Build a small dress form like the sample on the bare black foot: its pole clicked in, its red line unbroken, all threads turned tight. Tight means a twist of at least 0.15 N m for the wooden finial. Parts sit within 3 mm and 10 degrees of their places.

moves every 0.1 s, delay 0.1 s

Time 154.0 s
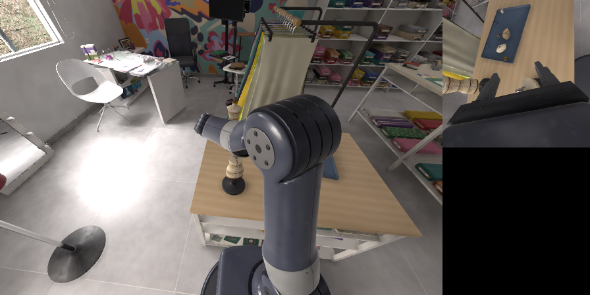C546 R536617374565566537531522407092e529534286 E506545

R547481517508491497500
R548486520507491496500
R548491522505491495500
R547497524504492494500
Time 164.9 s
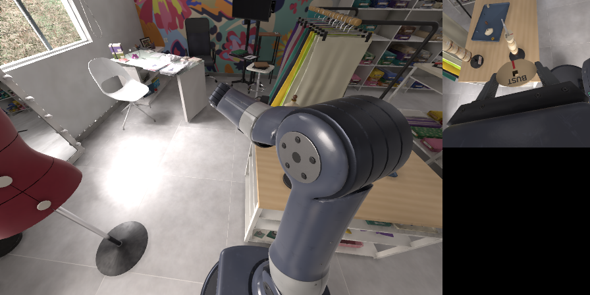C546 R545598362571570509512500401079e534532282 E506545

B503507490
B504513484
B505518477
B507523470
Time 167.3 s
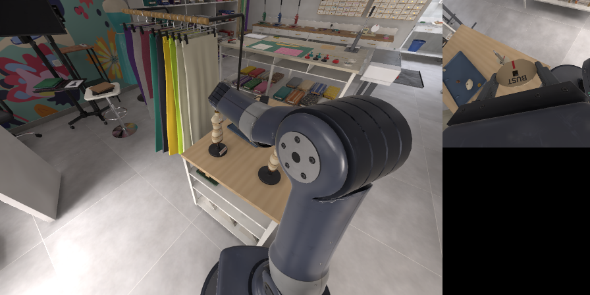C546 R544598362571570509512500401079e531532283 E506545

B520556425
B519554429
B517551433
B516549436
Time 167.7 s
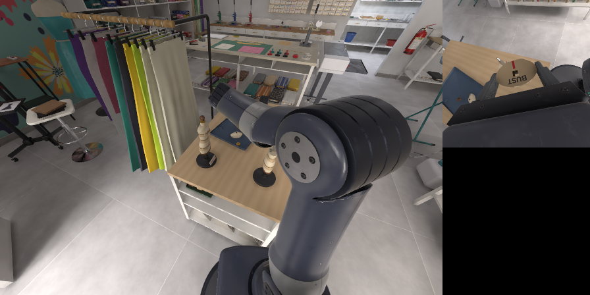C546 R544598362571570509512500401079e533532282 E506545

B515545441
B514540447
B512536452
B510532457
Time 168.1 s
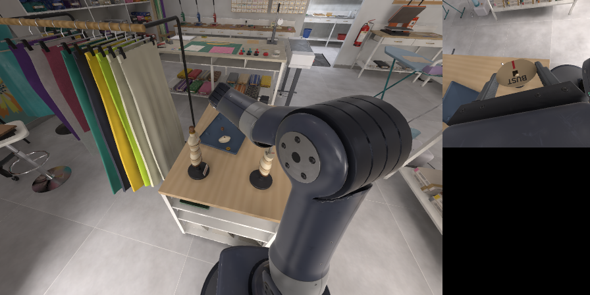C546 R544598362571570509512500401079e533532281 E506545

B509529462
B508524469
B506519476
B504513483
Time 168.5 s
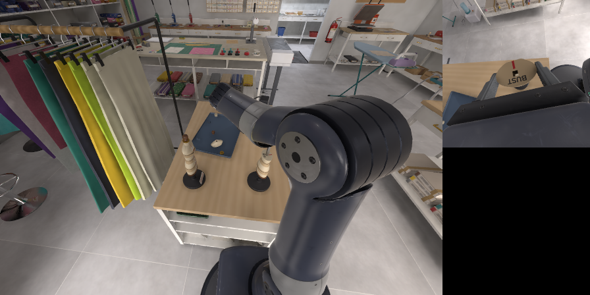C546 R544598362571570509512500401079e533532281 E506545

B502508489
hold
hold
hold
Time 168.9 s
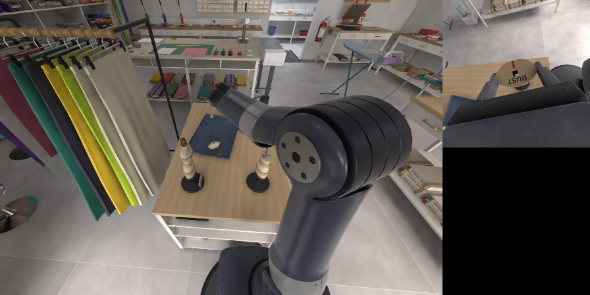C546 R544598362571570509512500401079e533532282 E506545

hold
R498506506
R495513512500499500500
R493519517
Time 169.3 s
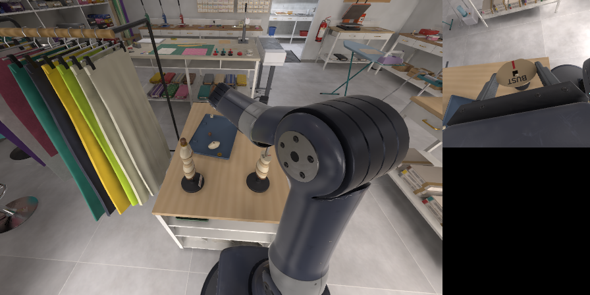C546 R543600364571570509512500401079e531533285 E506545

R493521518500499500500
R494517516
R496511511
R498505505501499501500
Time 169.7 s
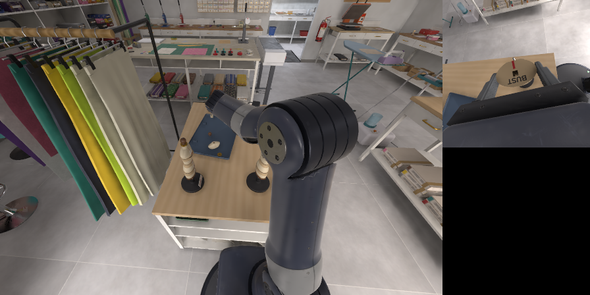C546 R540608371571570509513500401079e528537293 E506545

R500502501
hold
hold
hold
R514500499
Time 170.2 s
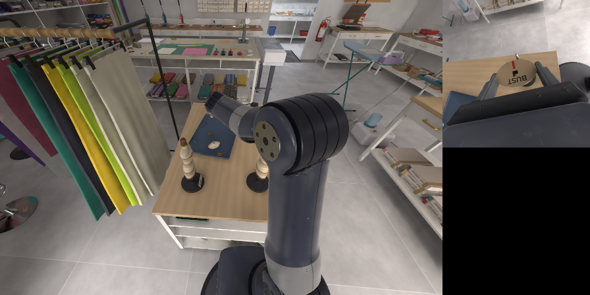C546 R540609372570570510514500401079e528537293 E506545

R527500500500499500500
R534502501
R534506501
R525510501
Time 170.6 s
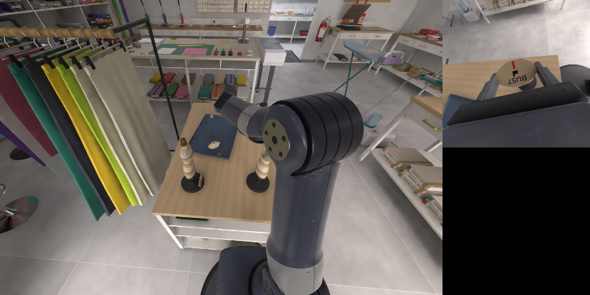C546 R551610373570570511515500401079e533535292 E506545

R512512500
R504513500
R501514499
R501516499
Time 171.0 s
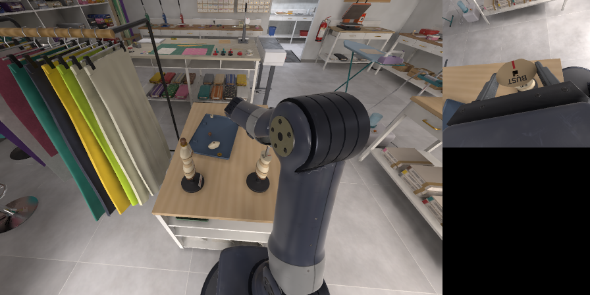C546 R556616373570570511515500401079e533536294 E506545

R500519499500499500500
R500524499
R500528499
R501530499
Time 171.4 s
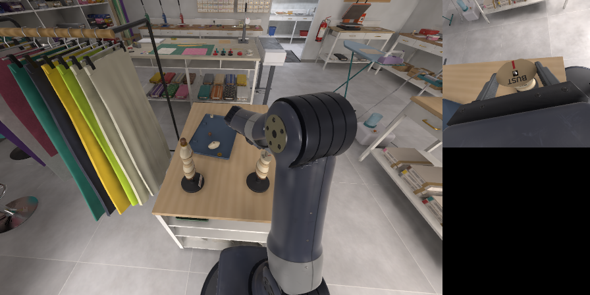C546 R556627373570570512516500401079e532539298 E506545

R501527498
R501521498
R501514498
R501507498
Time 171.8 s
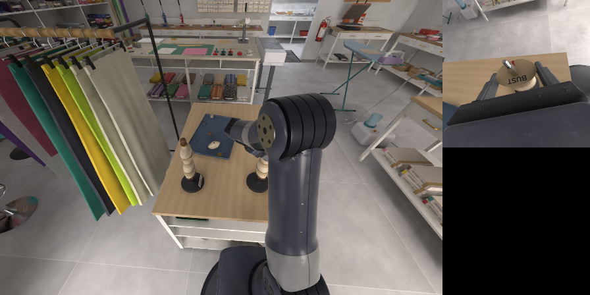C546 R556637373571570512516501401079e531542303 E506545

hold
hold
R501503498499501501518
hold
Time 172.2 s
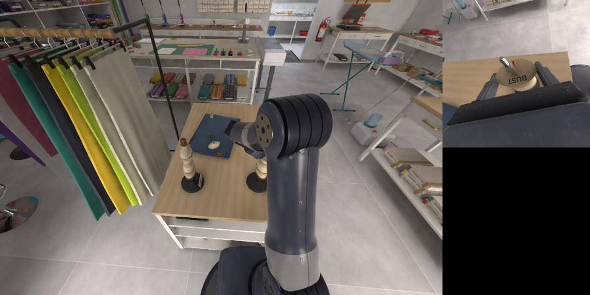C546 R556637373571570512516501401079e531542304 E506545

hold
hold
R494495499
R483490497
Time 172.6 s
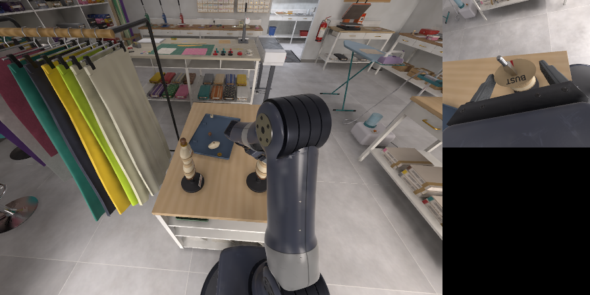C546 R556638373570570511515500401097e530542303 E506545

R470487496500498500500
R460487496500495500500
R460494500501492499500
R468506508502487498500
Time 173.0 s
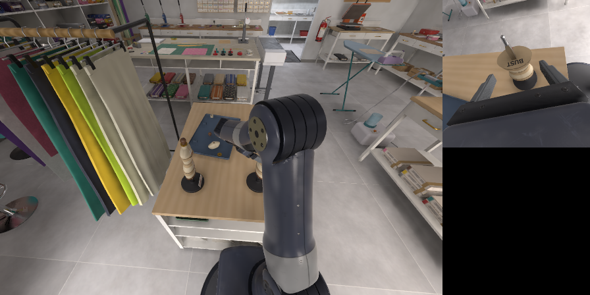C546 R541633372570570515520500402097e525541300 E506545

R477514514502483497511
R484516515502482497500
R486515516502482498500
R487514518503482498500
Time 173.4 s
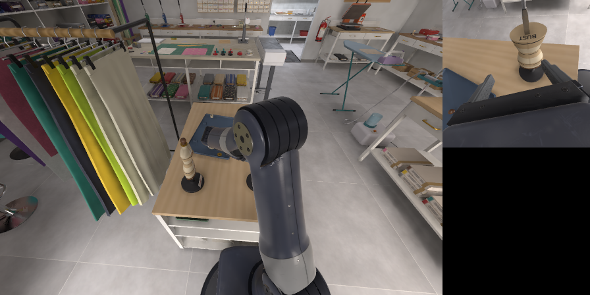C546 R531638378567566534544502410108e520543302 E506545

R487514519503482499500
R486514519502482499500
R486515520502481500500
R486515522501481501500
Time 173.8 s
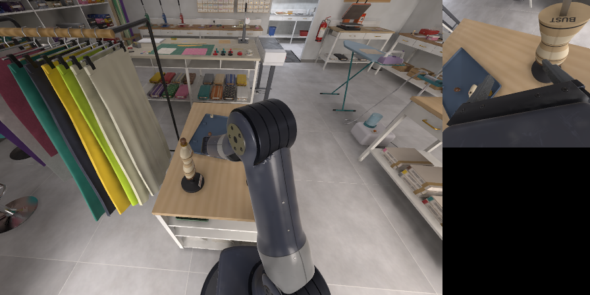C546 R524646388554563556570503428108e518546305 E506545

R487514523501482501500
R486515523501482501500
R485515524501481502500
R485514524500482503500
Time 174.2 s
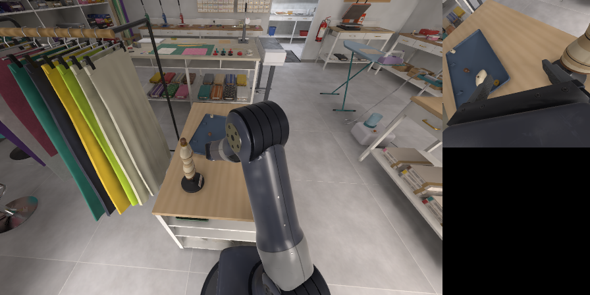C546 R518652397539563567585504447108e518550310 E506545

R485514525500482503500
R485514525500482503500
R485514525499481503500
R485513526499481502500
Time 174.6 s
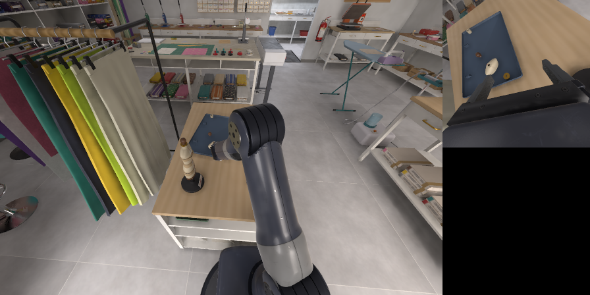C546 R511659408516565575596508472108e520555317 E506545

R486513526499482502500
R485512526499482502500
R485511526499482501500
R485511526499482501500
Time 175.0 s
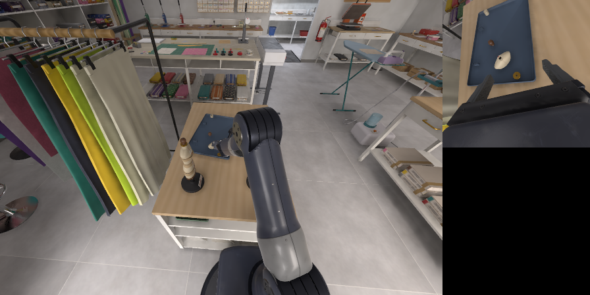C546 R504665420494567574600509500108e523562325 E506545

R486511526499482500500
R487511527499481499500
R486511527499482498500
R487512526500483497500
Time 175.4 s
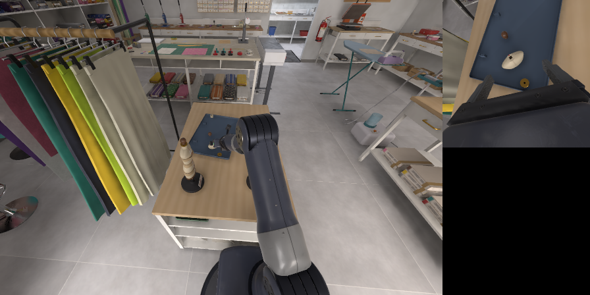C546 R497672431474568568596508528108e526573333 E506545

R487513526500483496500
R487515527501484495500
R490517524502488496500
R493517518502494499500
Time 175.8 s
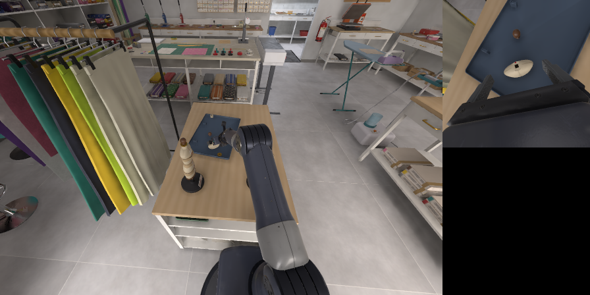C546 R491680444463571560586501552108e526589340 E506545

R496512511502498500500
R498506505
hold
hold
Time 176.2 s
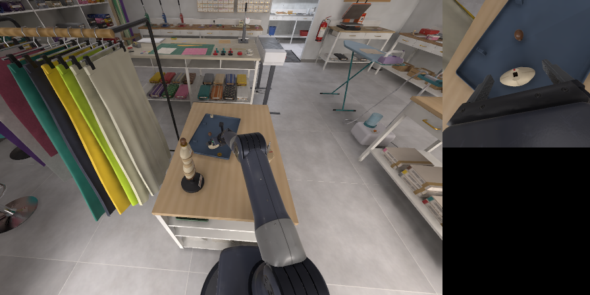C546 R489684447462570560585500553108e526595342 E506545

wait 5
R501498499
hold
hold
hold
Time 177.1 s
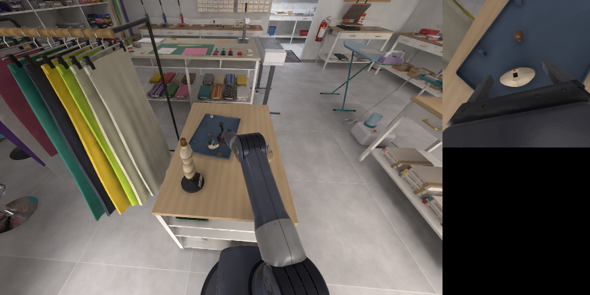C546 R489683447462570561585500553108e526595342 E506545

R497508499
R494516499501501500500
R496520500
R499517500
R501511499
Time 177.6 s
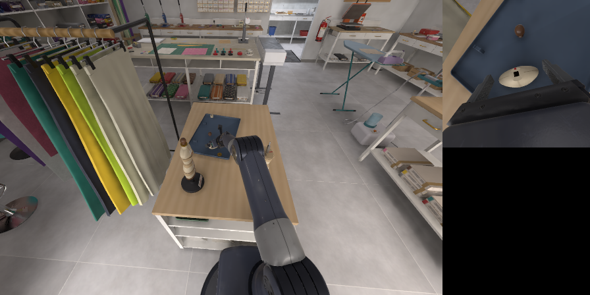C546 R488691447463570561585500552108e524602343 E506545

R501503499
R501500499
hold
hold
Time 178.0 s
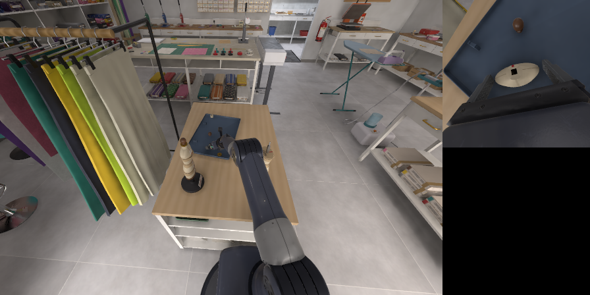C546 R488693447463569561585500552108e524603344 E506545

hold
R500498499500501500460
R500498499500501500460
R501499499500500500460
R501499499500499500460
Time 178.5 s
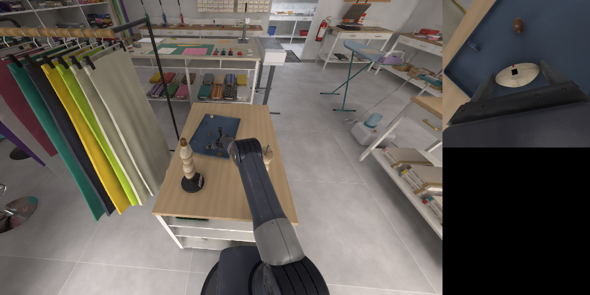C546 R488693447463570562586500552091e524602344 E506545

R501499499500500500490
R501499499500500500490
R501492499500500500490
R501479499
R502466494
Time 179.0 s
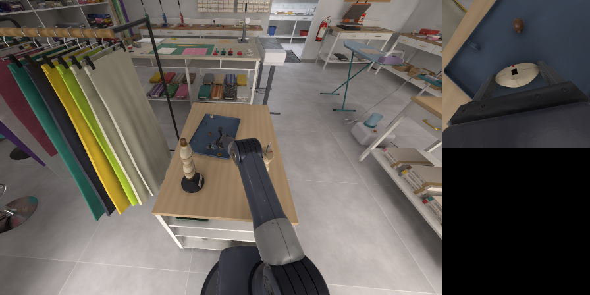C546 R488689447463570562586500552091e524599343 E506545

R506459486499502501500
R510460478499506502500
R513467473500512504500
R514474472502516505500
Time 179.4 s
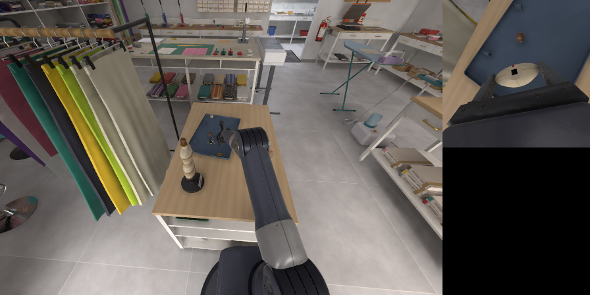C546 R491674441465569564589502546091e525580336 E506545

R515478472503518504500
R516480472503518502500
R517481472503518501500
R517482471503519500500
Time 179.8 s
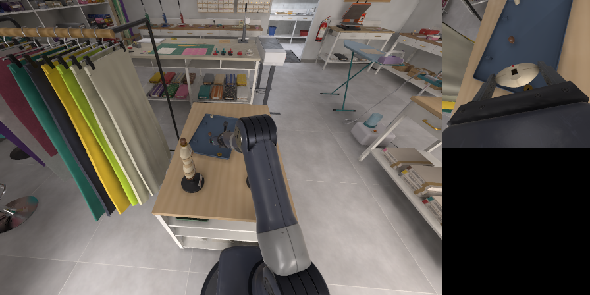C546 R497664429480565574598506521091e523565327 E506545

R518482471504519499500
R519481471504518498500
R519481472503519498500
R518481472502519497500
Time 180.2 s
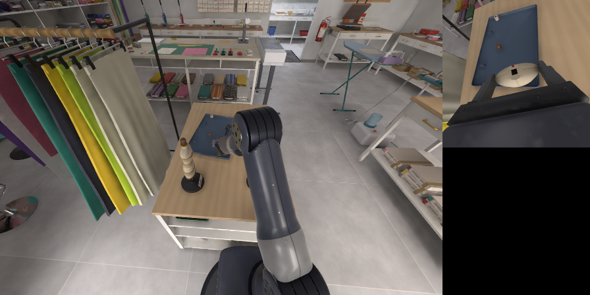C546 R504656417502560580600504494091e521555317 E506545

R518481472502519497500
R519481472503519497500
R518481472502519496500
R517480473501519497500
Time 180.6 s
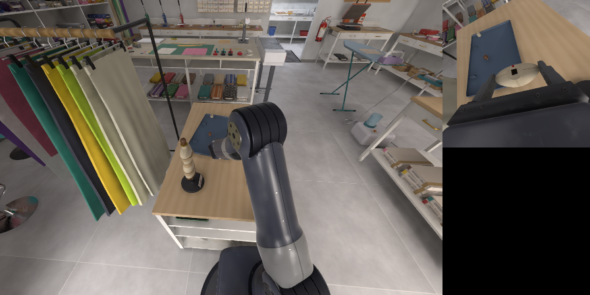C546 R512648405527557577594501466091e518549309 E506545

R517480474501519497500
R518480475501519498500
R517481476500519498500
R517480476499520499500
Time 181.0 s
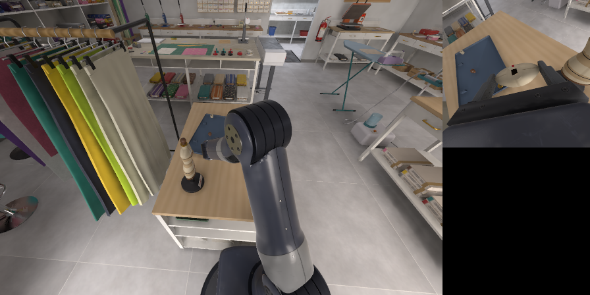C546 R520640393550555567581498442091e518545303 E506545

R515480477499520500500
R514480479499519501500
R514481480498519501500
R514481481497519502500
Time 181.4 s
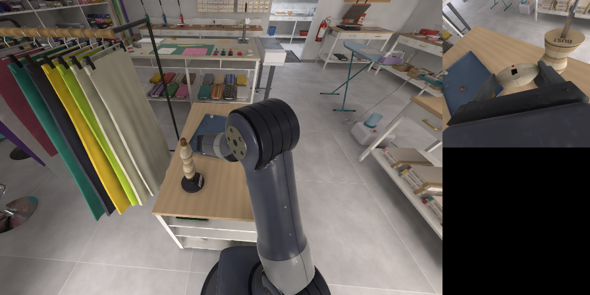C546 R526631384566557549561497421091e519542299 E506545

R513481482497518503500
R513480483497518504500
R512480484497518504500
R511479485498518505500
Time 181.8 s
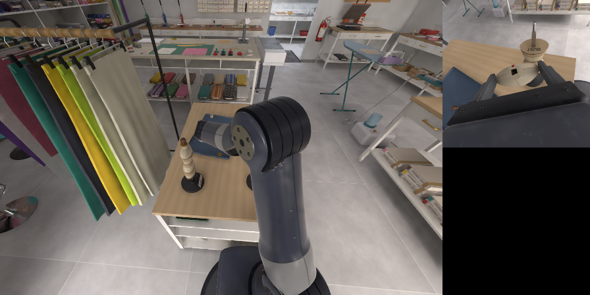C546 R531623376574562527537496407091e521540297 E506545

R512476486499517506500
R512474488500513506500
R511475492502508505500
R508481496503504503500
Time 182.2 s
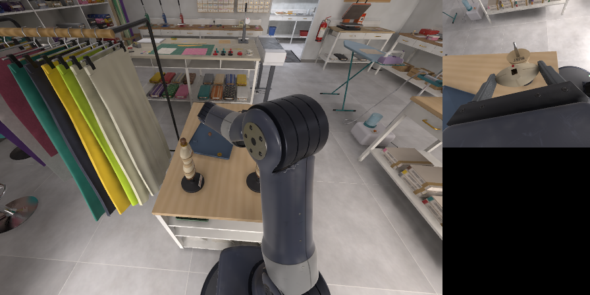C546 R536613370572569510517497401091e526537294 E506545

R504490499
R502497499501500500500
hold
hold
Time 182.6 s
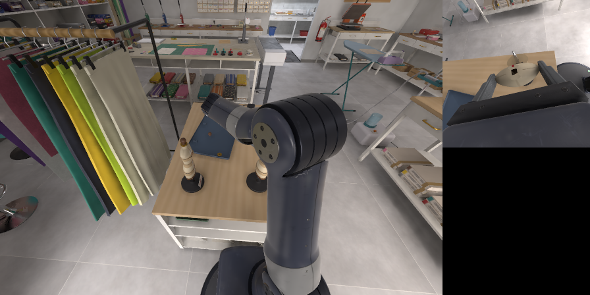C546 R537609370571570510514500401091e527536292 E506545

R501499500
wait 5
R500500499
hold
R501500499
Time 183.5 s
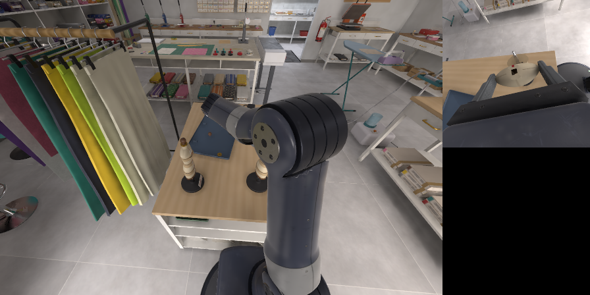C546 R537609370571570510515500401091e527536292 E506545

hold
hold
R513499501
R525500503
R533501504500499500500
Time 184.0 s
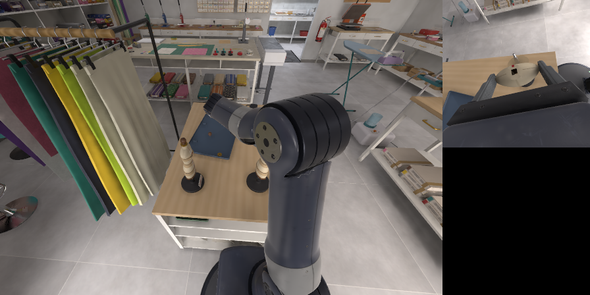C546 R544610371571570510515500401091e529536292 E506545

R535503505
R530507504
R522510502
R512512501
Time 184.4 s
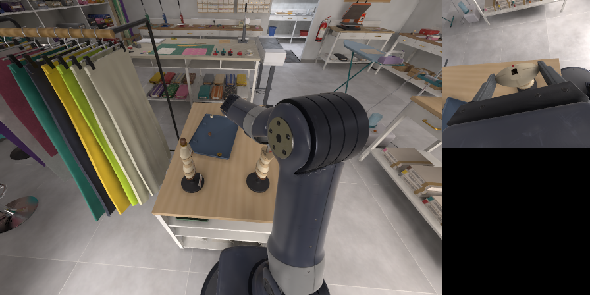C546 R555612373571570511515500401091e533536292 E506545

R504512500
R501513499
R500515499
R500517499
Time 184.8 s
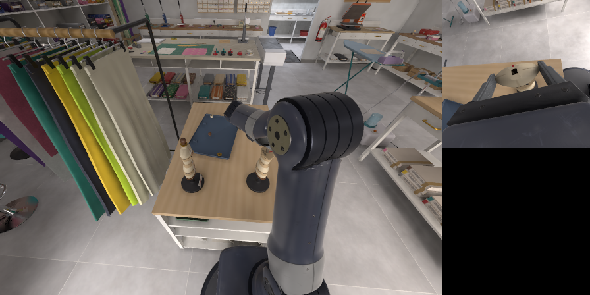C546 R556619373571569511515500401091e533537295 E506545

R500519499
R501520499
R501521499
R501518499
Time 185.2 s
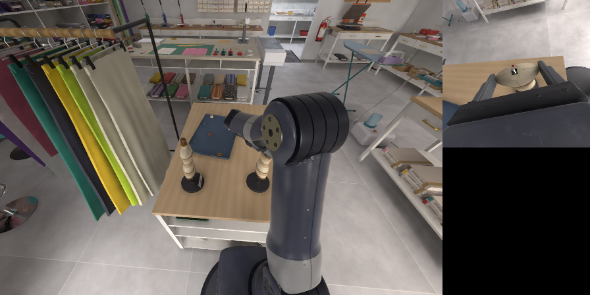C546 R556629373571569511515500401091e532539299 E506545

R501514499
R501506498
R501503498
hold
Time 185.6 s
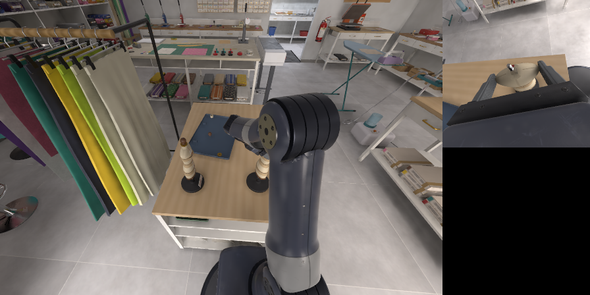C546 R556631373571569511515500401091e531540301 E506545

hold
R501503499500500501518
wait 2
R501500499500500500500
hold
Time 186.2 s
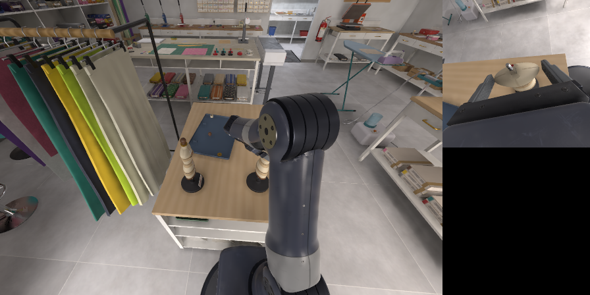C546 R556632373571570511515500401109e531540301 E506545

hold
R495496498
R484491497
R473485493500499500500
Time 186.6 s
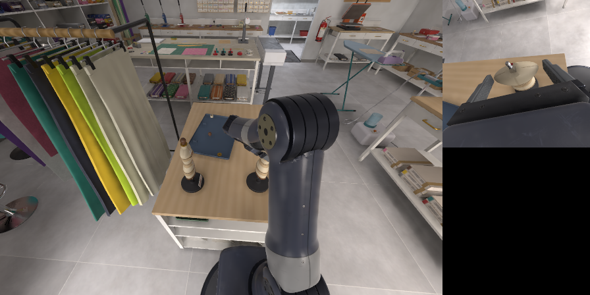C546 R553630372571569511515500401109e530540300 E506545

R467480487501497500500
R472481485502492500500
R486488488503487500500
R497493492503484499460
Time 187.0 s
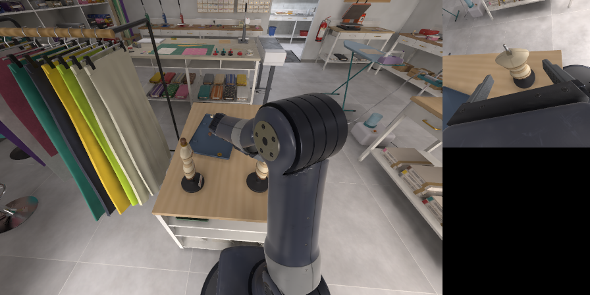C546 R541623367569569522527503404109e529535290 E506545

R501495494503483499460
R501496495504483500460
R500496496504482500460
R500496496504482500460
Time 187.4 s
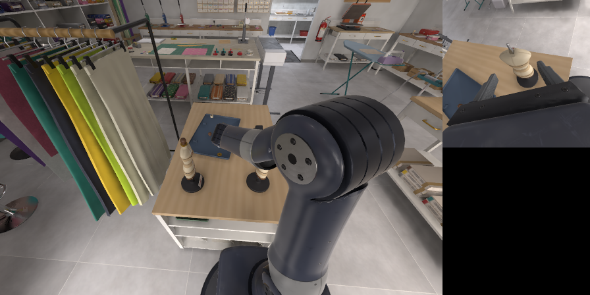C546 R541621365560566546555508417074e533531279 E506545

R500496495504483500460
R501495494504483500500
R501496494504483500500
R501496494504482500500
